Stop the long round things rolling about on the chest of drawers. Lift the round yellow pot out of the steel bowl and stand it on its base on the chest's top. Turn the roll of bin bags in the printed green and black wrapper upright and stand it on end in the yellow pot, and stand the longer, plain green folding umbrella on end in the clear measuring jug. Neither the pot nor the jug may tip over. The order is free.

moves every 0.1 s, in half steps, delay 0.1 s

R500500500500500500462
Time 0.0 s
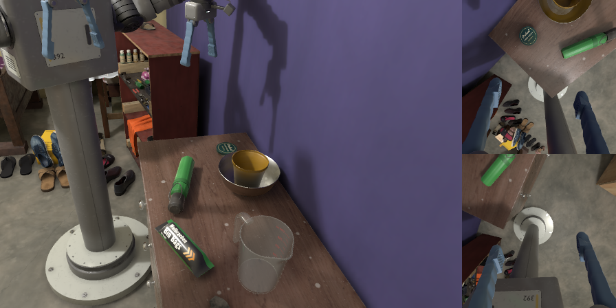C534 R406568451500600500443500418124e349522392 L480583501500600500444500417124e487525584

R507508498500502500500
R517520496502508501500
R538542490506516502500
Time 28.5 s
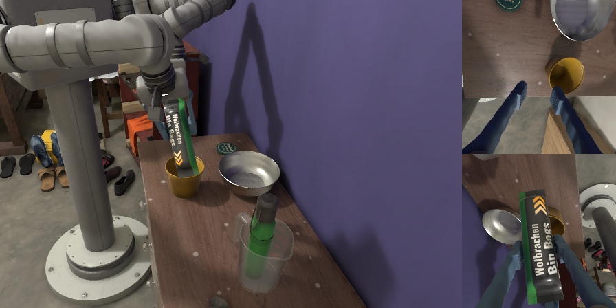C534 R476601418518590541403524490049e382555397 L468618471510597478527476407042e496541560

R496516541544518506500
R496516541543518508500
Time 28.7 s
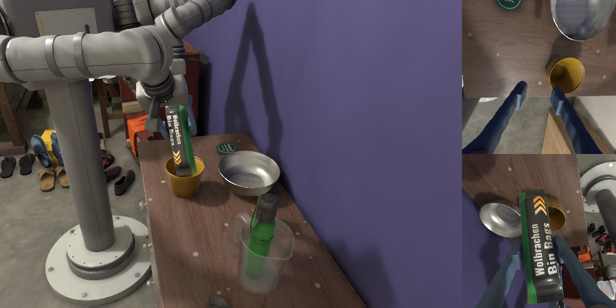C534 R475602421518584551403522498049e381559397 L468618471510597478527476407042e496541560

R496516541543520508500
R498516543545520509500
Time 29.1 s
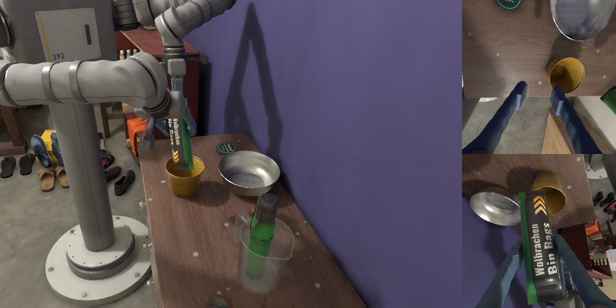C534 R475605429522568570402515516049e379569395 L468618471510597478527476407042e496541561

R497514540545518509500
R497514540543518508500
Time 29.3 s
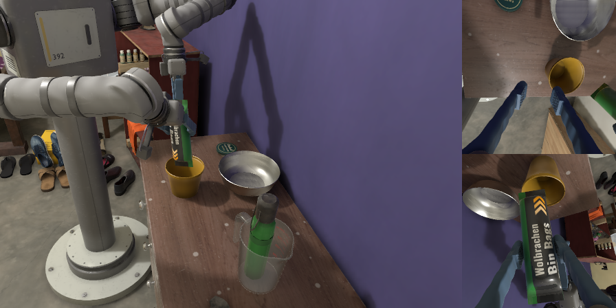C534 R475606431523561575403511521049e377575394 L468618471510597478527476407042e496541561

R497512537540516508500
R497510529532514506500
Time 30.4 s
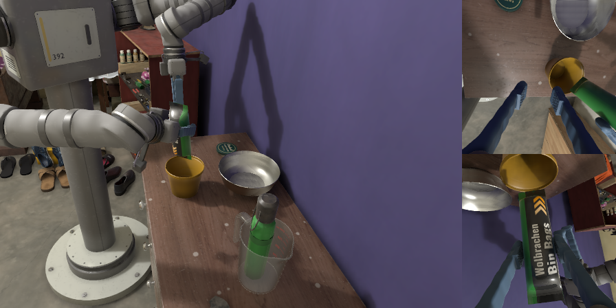C534 R474610437529544585405501532049e373587394 L468618471510597478527476407042e496541560

R500580500
R500594500
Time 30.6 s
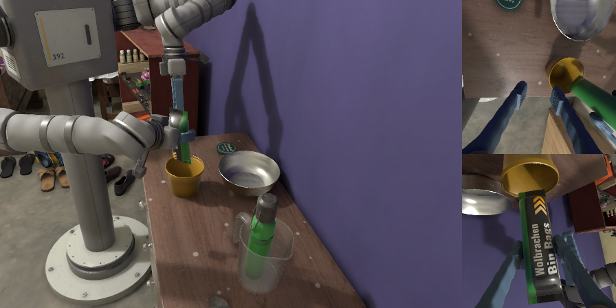C534 R474616437529544585405501531049e373590395 L468618471510597478527476407042e496541560

R501598498
R501596498
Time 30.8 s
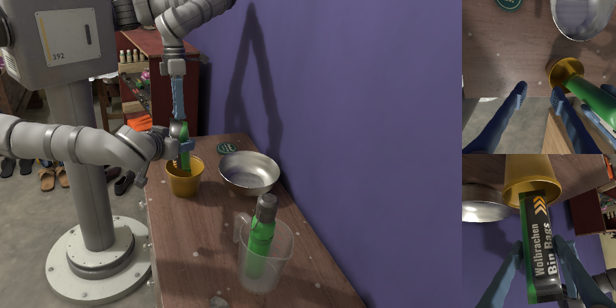C534 R474625437528544585405501531049e374594397 L468618471510597478527476407042e496541560

R501592498
R500578500
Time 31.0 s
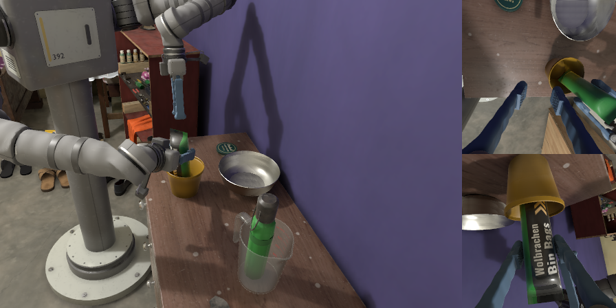C534 R474632437529544585405501531049e374597399 L468618471510597478527476407042e496541560

R500562500
R498542499
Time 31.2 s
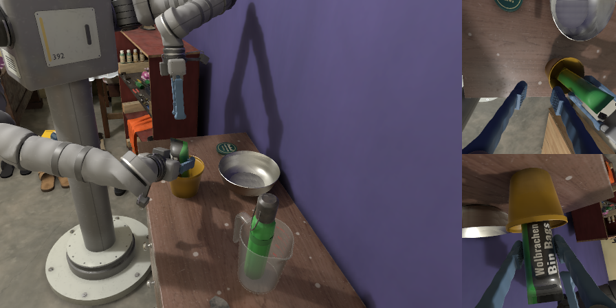C534 R474638437529544585405501531049e375599400 L468618471510597478527476407042e496541560

R500526500
R500514500
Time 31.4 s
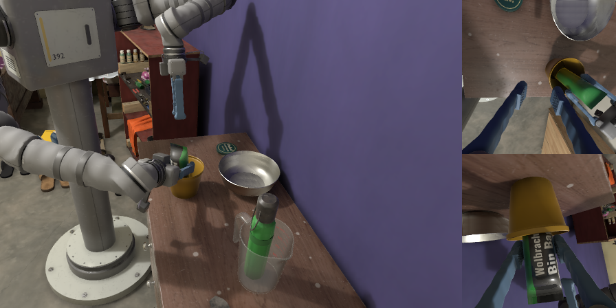C534 R474640437529544585405501531049e375600401 L468618471510597478527476407042e496541560

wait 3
R500504500
R499502502500500500523
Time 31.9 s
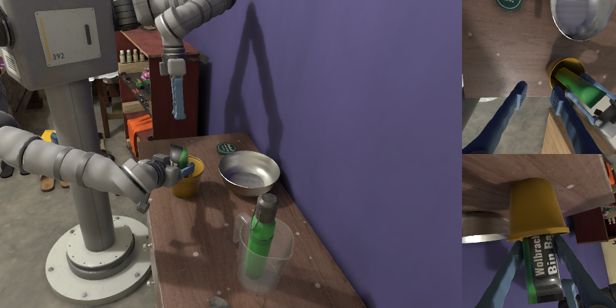C534 R474640437529544585405501531049e375600401 L468618471510597478527476407042e496541560

R499500502
hold
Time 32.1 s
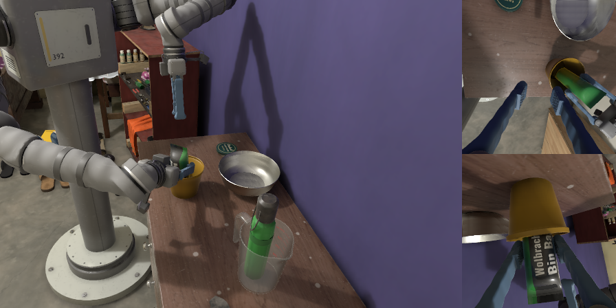C534 R474641437529544585405501531054e375600401 L468618471510597478527476407042e496541560

hold
hold
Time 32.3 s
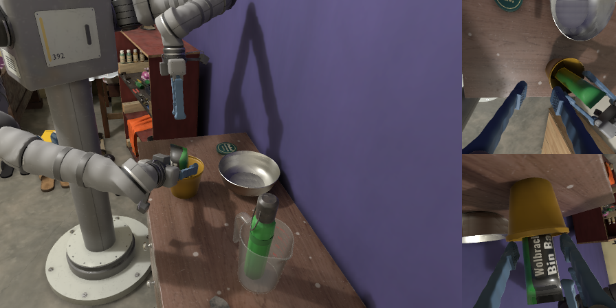C534 R474640437529544585405501531072e375600401 L468618471510597478527476407042e496541560

hold
R500498497
R498490487
R492478472
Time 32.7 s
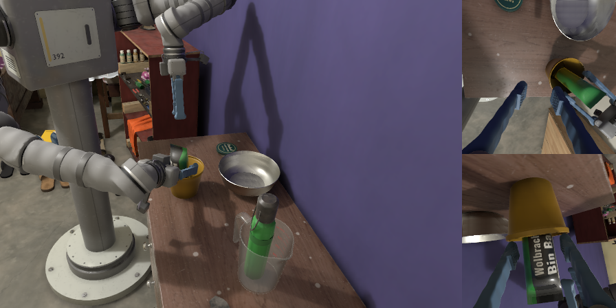C534 R474640437529544585405501531072e375600400 L468618471510597478527476407042e496541560

R482458448
R473442427
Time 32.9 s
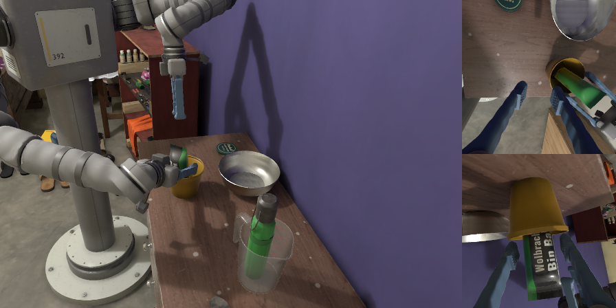C534 R474639435529544585405501531072e374598399 L468618471510597478527476407042e496541560

R458428420
R443424428
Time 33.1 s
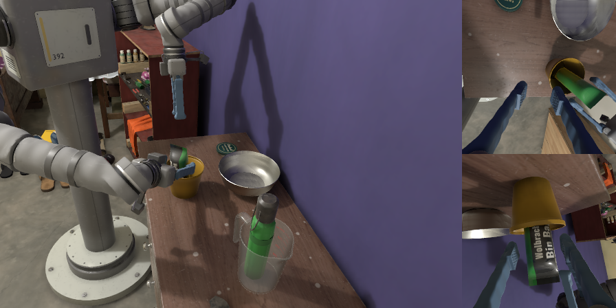C534 R471634428529544585405501532072e372594396 L468618471510597478527476407042e496541560

R423422452
R405424476
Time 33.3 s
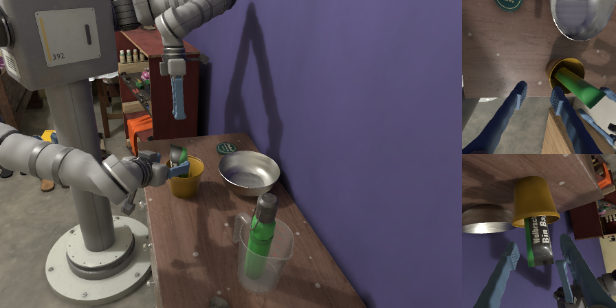C534 R467627423529544585405501532072e367591392 L468618471510597478527476407042e496541561

R395428497
R394434507
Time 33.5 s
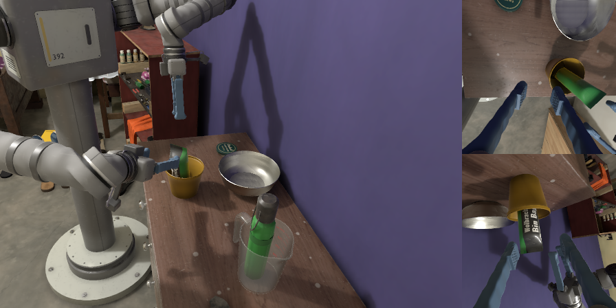C534 R459621421529544585405501532072e357590388 L468618471510597477527476407042e496541561

R411446508
R433462508
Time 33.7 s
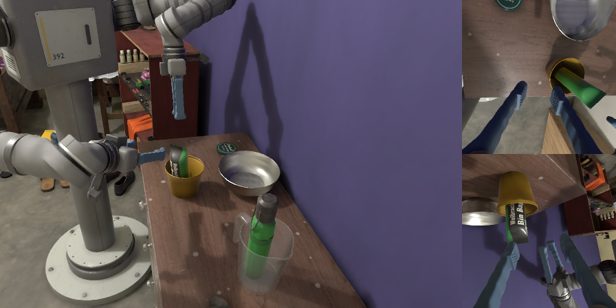C534 R450616421529544585405501532072e348589385 L468618471510597477527476407042e496541561

R461478506
hold
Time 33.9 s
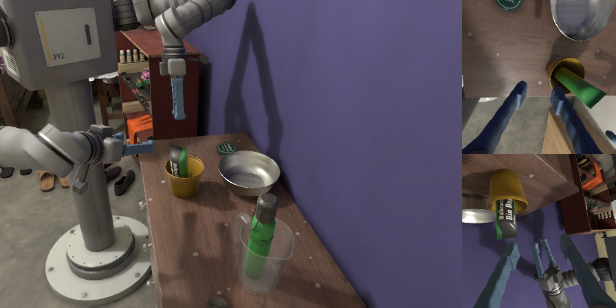C534 R445612422529544585405501532072e343589384 L468618471510597477527476407042e496541561

hold
hold
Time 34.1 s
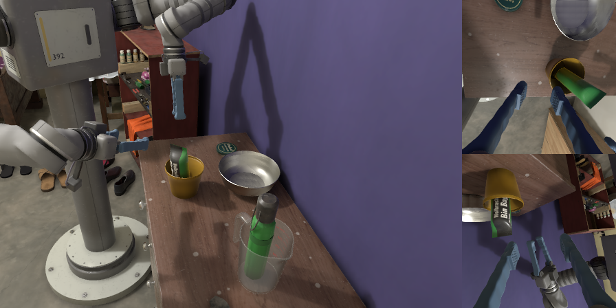C534 R443612422529544585405501532072e343589383 L468618471510597478527476407042e496541561

hold
hold
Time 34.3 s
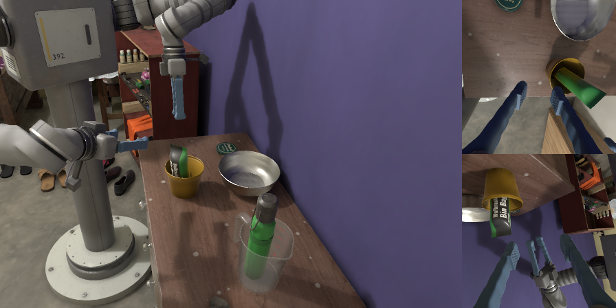C534 R443612422529544585405501532072e343589383 L468618471510597478527476407042e496541560

hold
hold
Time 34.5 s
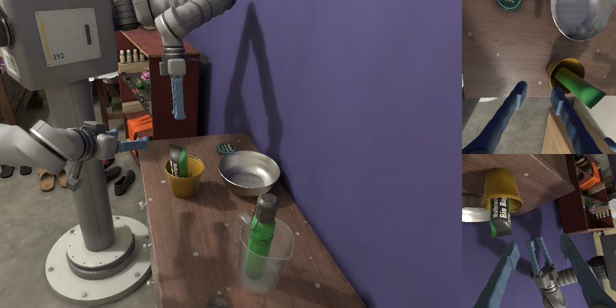C534 R443612422529544585405501531072e343589383 L468618471510597478527476407042e496541560

hold
hold
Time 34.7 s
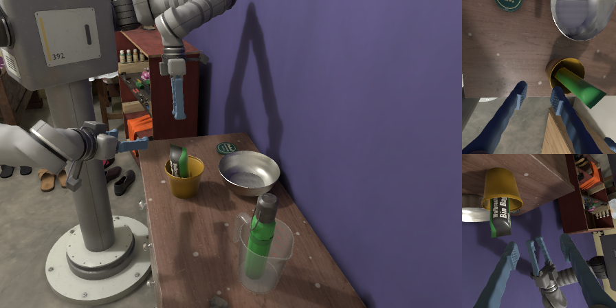C534 R443612422529544585405501531072e343589383 L468618471510597478527476407042e496541560

hold
hold
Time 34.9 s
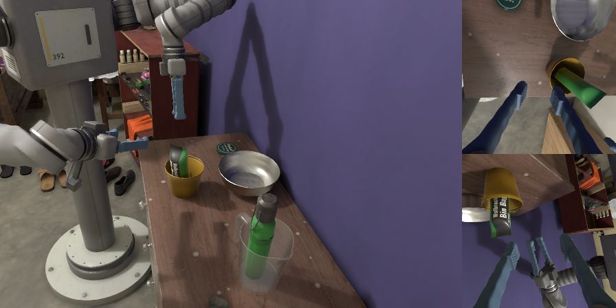C534 R443612422529544585405501531072e343589383 L468618471510597478527476407042e496541560

done
